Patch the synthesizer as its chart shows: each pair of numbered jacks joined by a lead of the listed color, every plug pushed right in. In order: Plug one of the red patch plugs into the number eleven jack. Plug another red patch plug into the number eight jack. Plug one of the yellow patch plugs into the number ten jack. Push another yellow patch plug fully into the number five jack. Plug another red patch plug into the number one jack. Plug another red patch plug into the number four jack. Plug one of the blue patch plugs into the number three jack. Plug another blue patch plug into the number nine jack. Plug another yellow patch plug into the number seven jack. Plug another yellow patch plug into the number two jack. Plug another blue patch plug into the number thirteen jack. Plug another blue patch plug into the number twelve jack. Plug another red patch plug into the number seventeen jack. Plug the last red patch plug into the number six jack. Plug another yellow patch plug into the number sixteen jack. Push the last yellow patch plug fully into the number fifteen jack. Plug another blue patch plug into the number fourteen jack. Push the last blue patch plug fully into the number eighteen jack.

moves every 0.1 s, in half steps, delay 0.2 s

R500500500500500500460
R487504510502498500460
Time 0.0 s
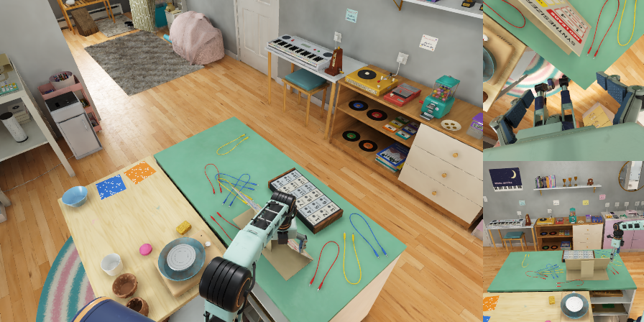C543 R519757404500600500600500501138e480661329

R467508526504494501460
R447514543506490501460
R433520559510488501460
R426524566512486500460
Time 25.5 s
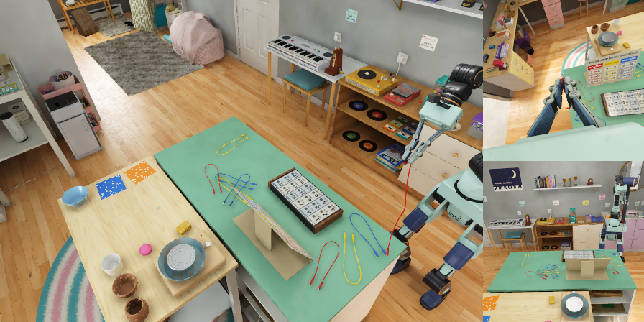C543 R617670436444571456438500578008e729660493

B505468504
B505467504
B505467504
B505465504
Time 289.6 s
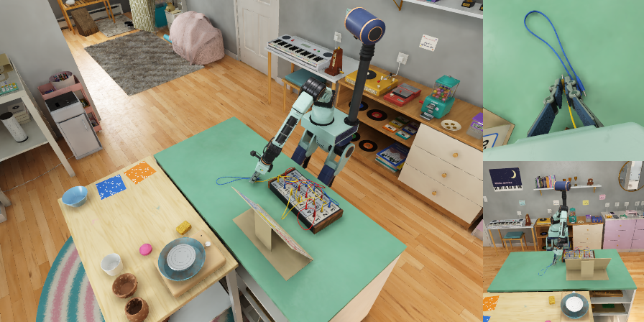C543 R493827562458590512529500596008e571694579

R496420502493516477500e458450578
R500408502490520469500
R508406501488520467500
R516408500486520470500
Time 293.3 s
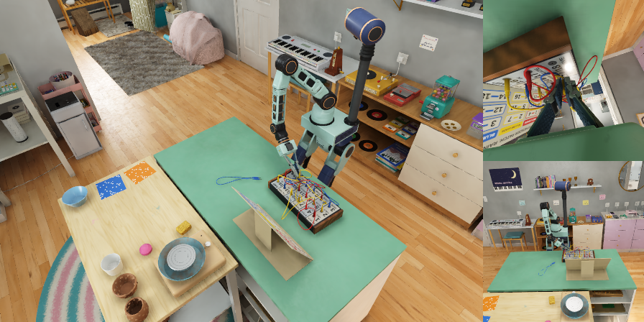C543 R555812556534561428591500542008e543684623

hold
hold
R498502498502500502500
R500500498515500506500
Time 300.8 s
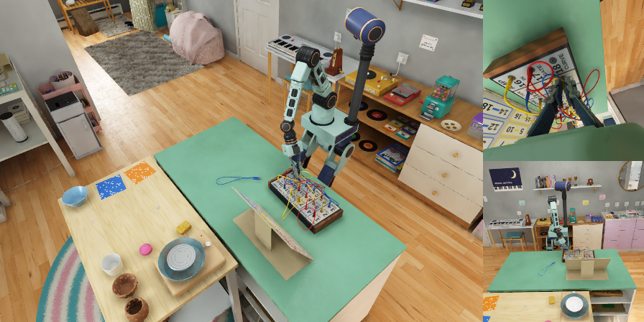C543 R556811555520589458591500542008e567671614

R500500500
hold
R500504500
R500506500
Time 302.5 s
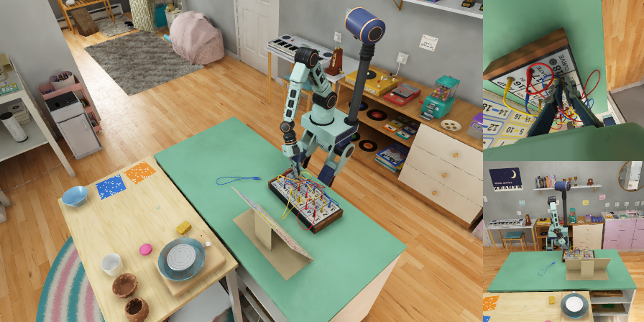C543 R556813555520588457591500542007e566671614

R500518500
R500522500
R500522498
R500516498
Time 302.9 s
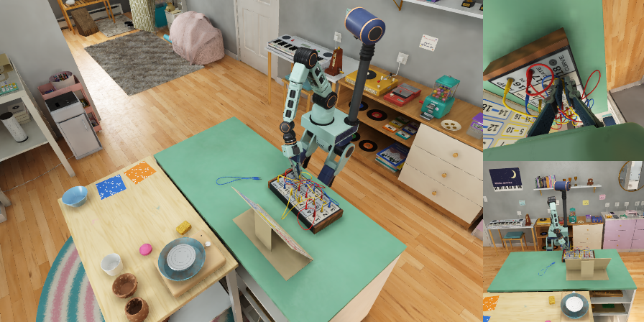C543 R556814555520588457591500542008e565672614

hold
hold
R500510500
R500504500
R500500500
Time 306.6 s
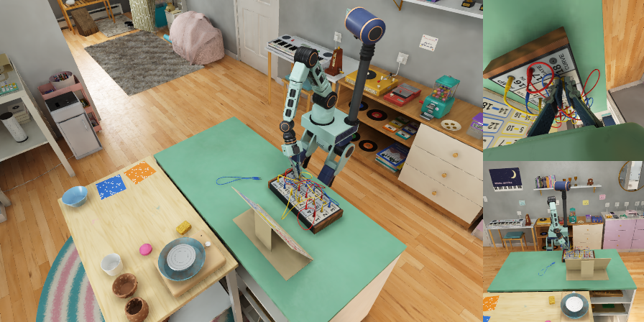C543 R556812555520587456590501543008e565671615

R498520498
R496518501
R497518504
R501518504
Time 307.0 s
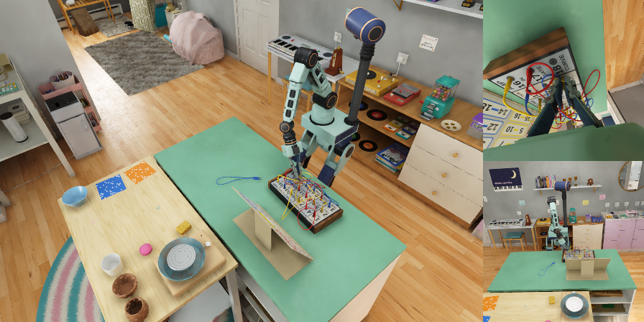C543 R556813555520588456590500543007e565672614

R502518502
R502518500
R500518498
hold
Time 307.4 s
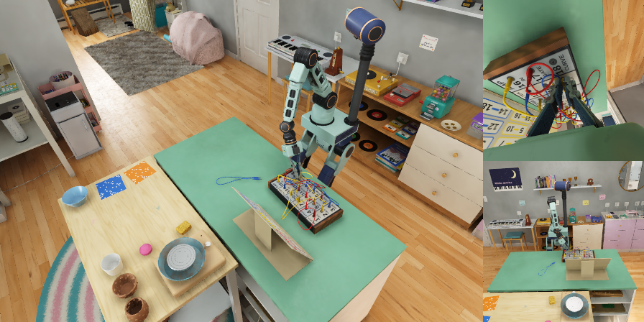C543 R556813555520588456591501542007e565672615

hold
hold
R500512500
R500504500
R500500500
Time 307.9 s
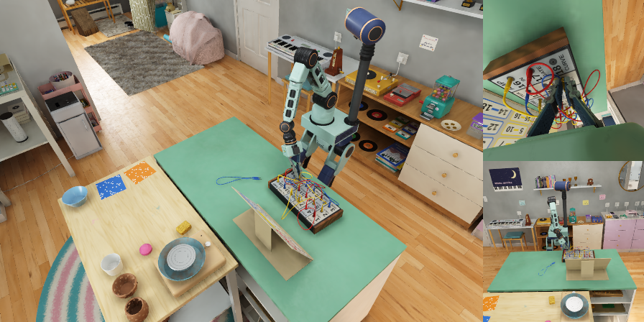C543 R556813555520588456590500543007e565672614

R500498500
R498496500
R498494500
hold
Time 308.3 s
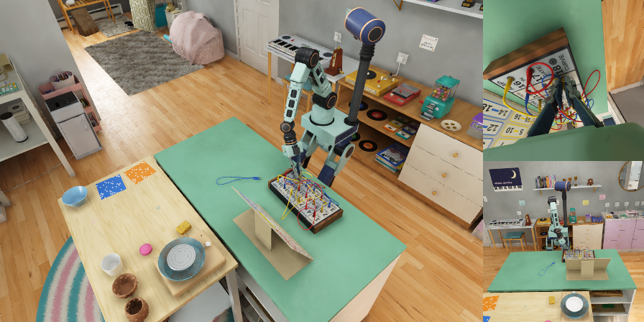C543 R556813555520589458591500542008e566671614

hold
R498502500
R498508500
R498512500
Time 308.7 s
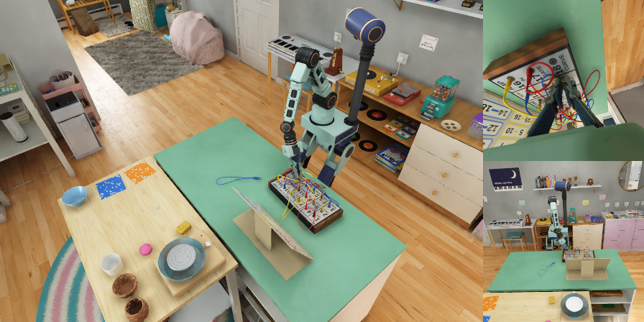C543 R556812555520589458591500543007e566671614

R500516500
R500516500
hold
R500510500
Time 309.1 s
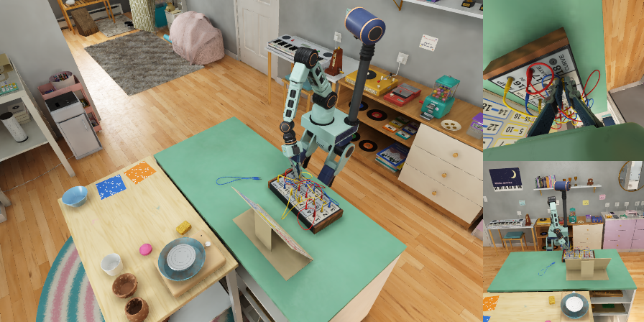C543 R556813555520588457590500543007e565672614

R500504500
R500502500
hold
hold
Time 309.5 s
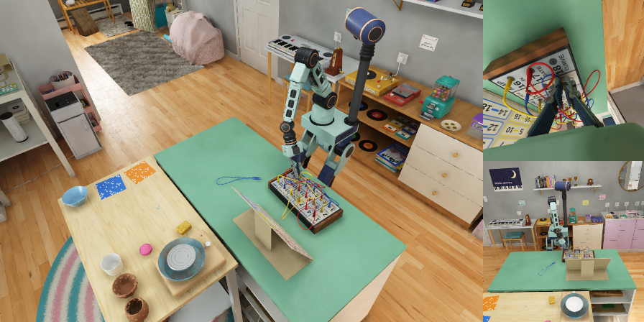C543 R556813555520588458591500542007e566671614

R500502500500500500511
hold
hold
hold
R499488504
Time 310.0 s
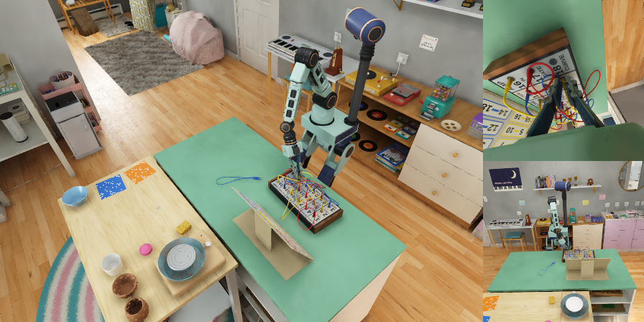C543 R556813555520588458591500542018e566671614

R493464511502498500500
R488438516504492501500
R478420517506484503500
R456422518509476507500
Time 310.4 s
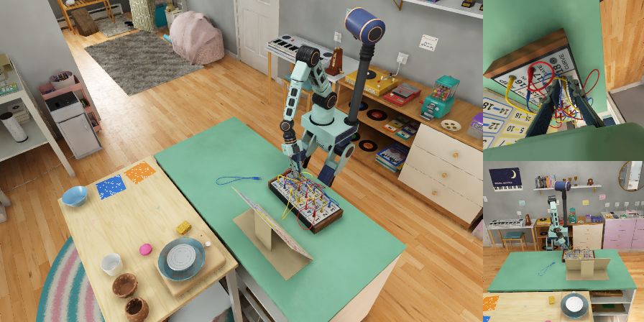C543 R555809556520589458590500543019e569669616

R429436515511472507500
R411456512513472508500
R398472509513470508500
R396484509511470509500
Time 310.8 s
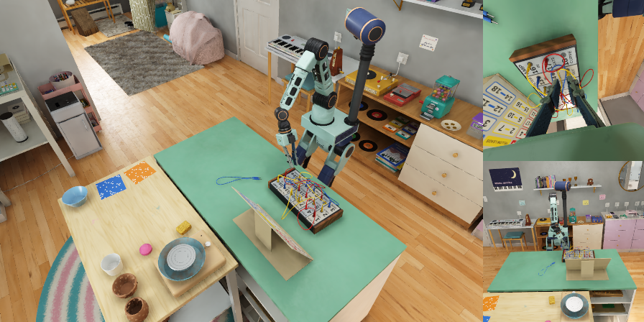C543 R544792560522592468581501559019e576665620

R394492510511470511500
R394496510510468513500
R394498510508470513500
R394498510508470513500
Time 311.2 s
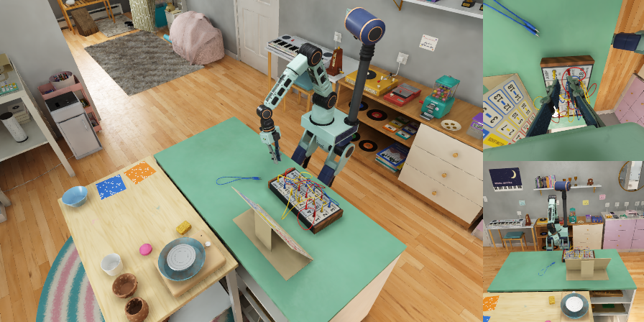C543 R521788563521596482565500576019e566672614

R392498508508468515500
R396502507506470515500
R394502510506470515500
R398512509504470516500
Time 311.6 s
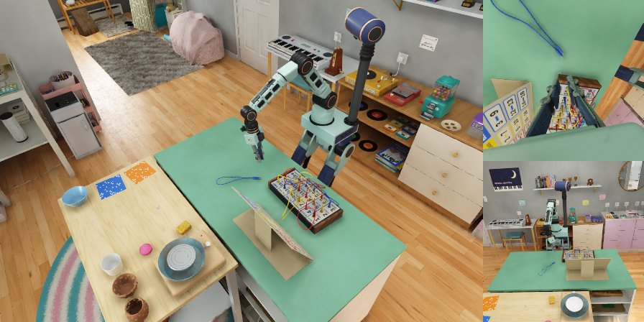C543 R501788566516598491549500587019e558678610

R402528509504468516500
R416544507502470516500
R436556504502474514500
R462546501500458512500
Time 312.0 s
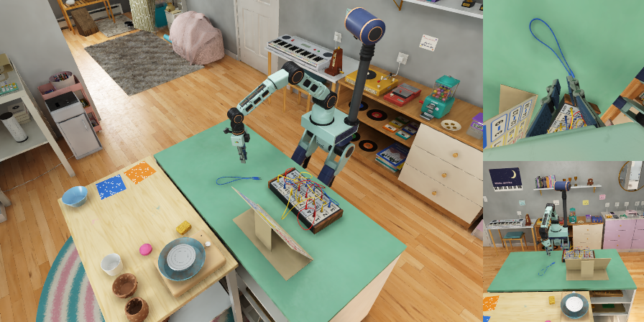C543 R479791568508600499527499596019e547688606

R486524500499428506500
R498504500498406502500
R502500500498400502500
R500500498498400500500
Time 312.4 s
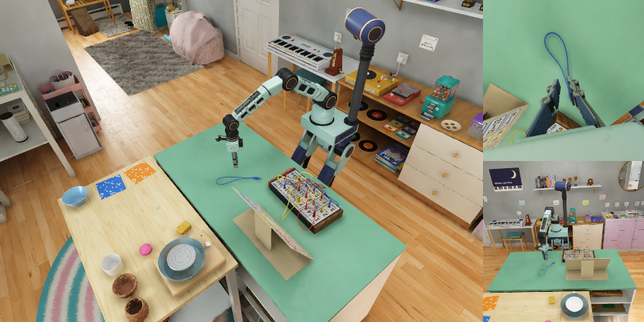C543 R470799569501600501492499600019e541694606

R502500500498400500500
R500500500500398500500
R500500500500400500500
R500500500500398500500
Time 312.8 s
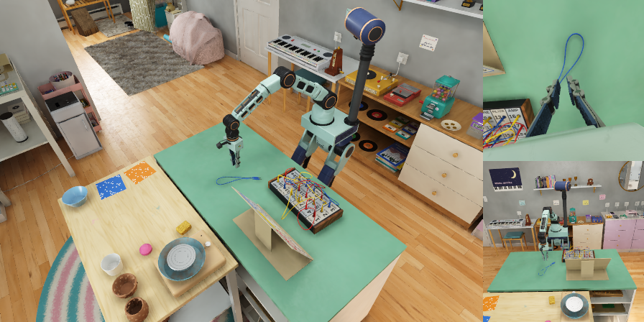C543 R470799569500600500426500567019e539694611

R500500502500400500500
R502500500500398500500
R500500498498398500500
R500500500498398500500
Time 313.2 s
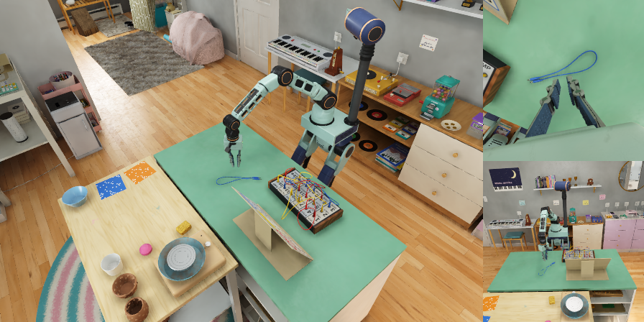C543 R470799570500600500400500498019e536694615

R500500500500400500500
R500500500500398500500
R498500500500400500500
R496514502500418498500
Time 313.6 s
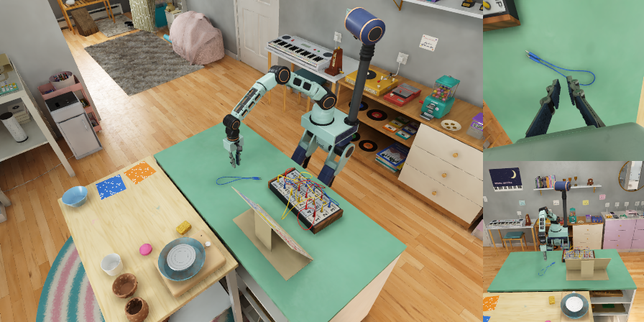C543 R470799569500600500437500423019e532696621

R492540501497450494500
R488558500497474490500
R484562502499482490500
R484552502499484492500
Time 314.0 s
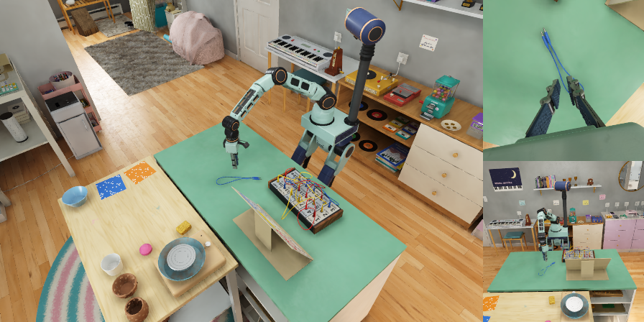C543 R469803570502600500481500402019e529700623

R486540502499488496500
R490526503500492498500
hold
hold
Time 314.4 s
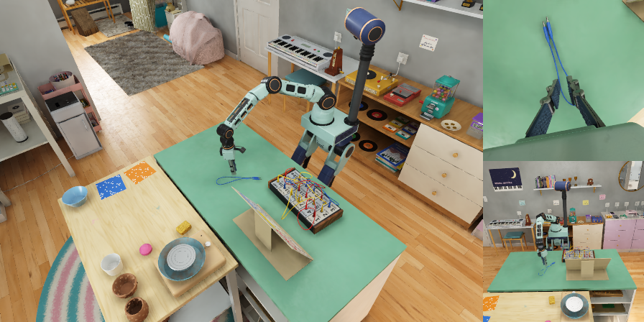C543 R466815570508600500493500400019e523712622

hold
hold
R482514498500500500481
R463530497
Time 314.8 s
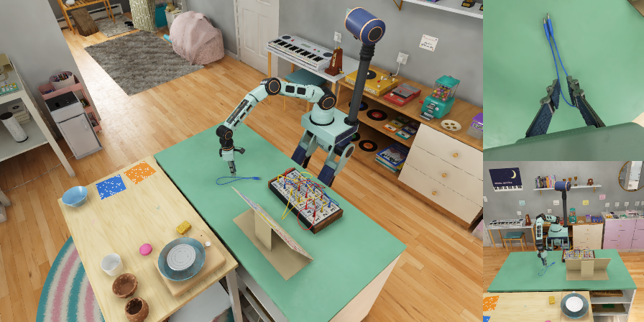C543 R465816570508600500495500400019e522713622

R457544496
R463546497
R476542499
R490534499
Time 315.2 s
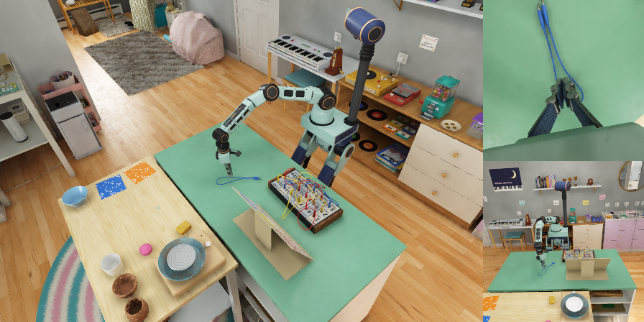C543 R458823570509600500495500400000e519726618

R498518498
hold
hold
hold
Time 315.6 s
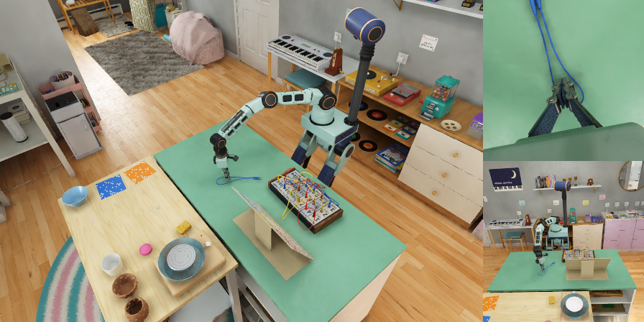C543 R456828570509600500495500400000e518730617

R500500502500500500540
R501500504500500500540
R501500506500500500540
R499500506500500500540
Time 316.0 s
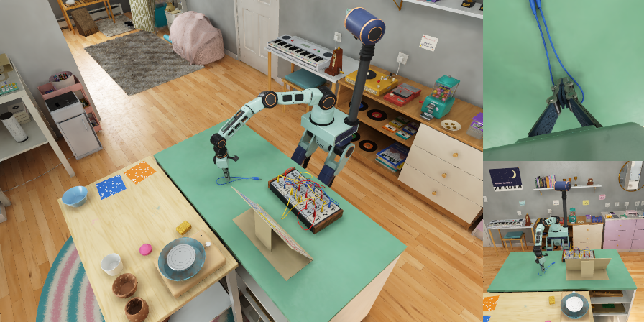C543 R456828570508600500495500400000e518729617

R499500506
R501502504
hold
hold
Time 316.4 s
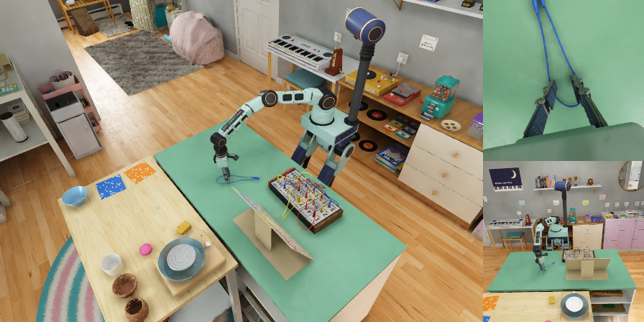C543 R456828571508600500495500400042e518728618

R522502501
R543500503
R557500503
R557500503
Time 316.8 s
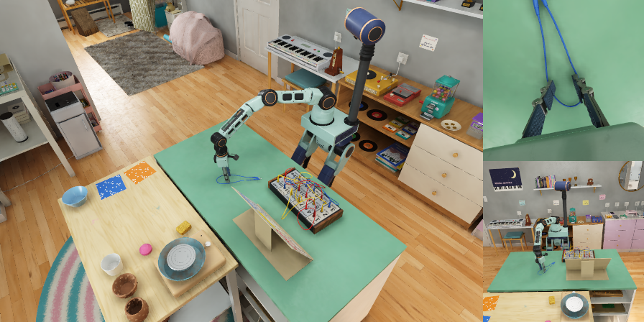C543 R457828572508600500495500400044e519726619

R557500503
R557500503
R557500503
R557500503
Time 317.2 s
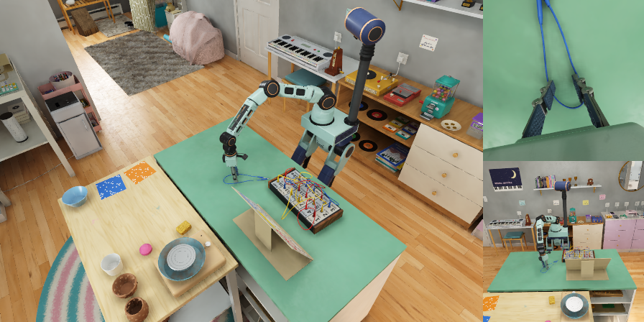C543 R470828572508600500495500400043e521715622

R557500503
R555500503
R551500501
R538500501
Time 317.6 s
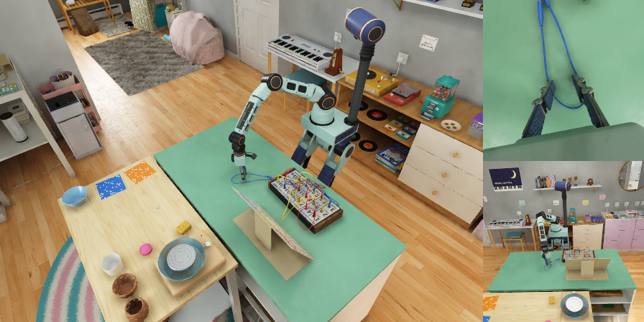C543 R483828572508600500495500400044e526705624

R522500499
hold
R500500500
hold
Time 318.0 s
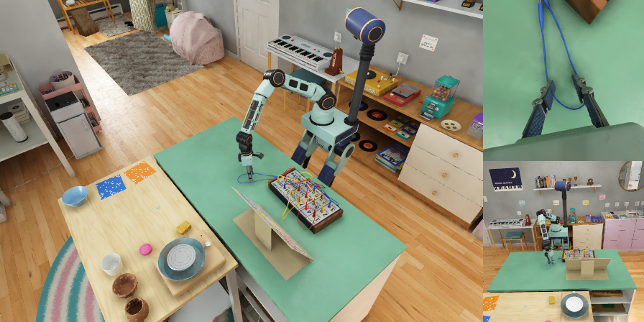C543 R490828572508600500495500400044e528702624

hold
hold
R500500500500500500482
hold
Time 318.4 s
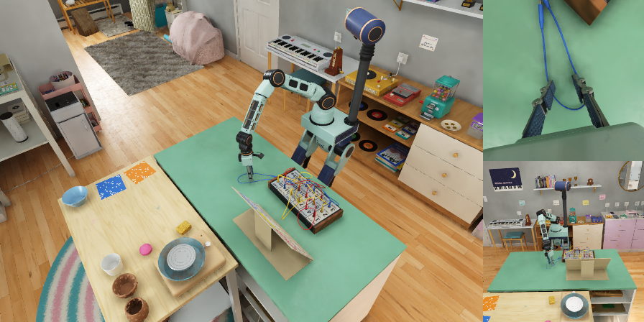C543 R490828572509600500495500400044e527702624

hold
hold
hold
hold
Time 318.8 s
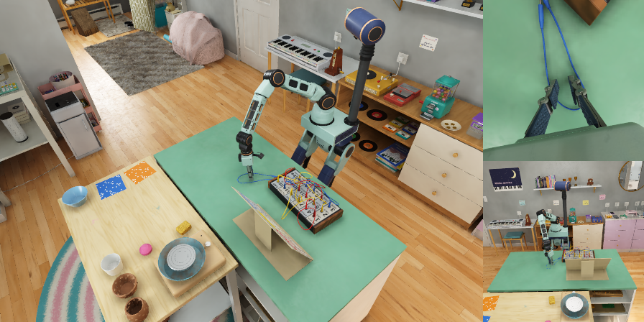C543 R490828572509600500495500400025e527702624

R500488500
R500466500
R512448498499506496500
R536442499499514490500
R562456498498518484500
